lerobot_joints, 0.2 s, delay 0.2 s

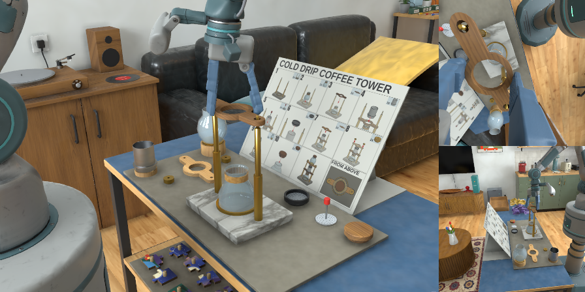R joints -12 20 114 8 51 -50, 467 119 256, -12 8 -99, -83 54 14, 76. Torso joints 202. Base. Camera 44 -644 542, 45 80 -39, 86 -50 -4
{"j1.pos": -11.9, "j2.pos": 20.0, "j3.pos": 114.1, "j4.pos": 7.8, "j5.pos": 51.5, "j6.pos": -50.4, "grip.pos": 84, "t1.pos": 201.8, "forward.pos": 0.0, "left.pos": 0.0, "turn_left.pos": 0.0}

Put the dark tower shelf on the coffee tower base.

{"j1.pos": -11.9, "j2.pos": 20.8, "j3.pos": 114.7, "j4.pos": 7.9, "j5.pos": 50.0, "j6.pos": -50.6, "grip.pos": 73, "t1.pos": 201.8, "forward.pos": 0.1, "left.pos": 0.2, "turn_left.pos": 0.0}
